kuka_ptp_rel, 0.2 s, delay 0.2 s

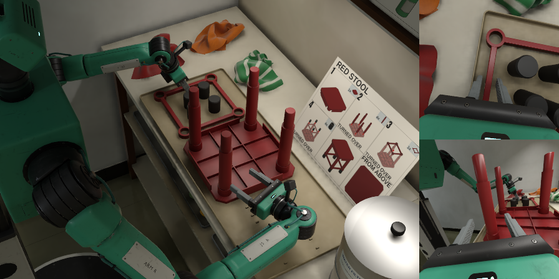R joints 27 25 -20 73 -59 99 -87, 557 -169 123, -32 95 0, 95 32 0, 71. L joints 22 41 -23 97 -144 77 22, 635 380 21, 42 0 -91, 0 -100 0, 32. Torso joints 679. Base. Camera -1 -1039 1378, 32 61 -73, 89 -46 0

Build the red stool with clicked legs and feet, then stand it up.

L: GRIP(0.2)
